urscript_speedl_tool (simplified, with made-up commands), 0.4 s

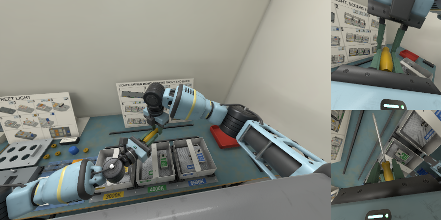R -42 440 342, -1 100 -1, 80 0 -60, 33. L -60 445 318, 61 3 79, 79 -2 -61, 25. Base. Head -8 42. Camera 639, 0 67 74, 100 0 0

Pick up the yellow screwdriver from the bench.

right: speedl(in_tool([0.079, 0.032, -0.089, 0.00, 0.00, -0.20]), a=5)
right: rq_move(178)
left: speedl(in_tool([0.000, 0.000, 0.000, 0.00, 0.00, 0.00]), a=5)
left: rq_move(254)
set_base([0.000, 0.000, 0.000])
set_head([0.00, 0.00])
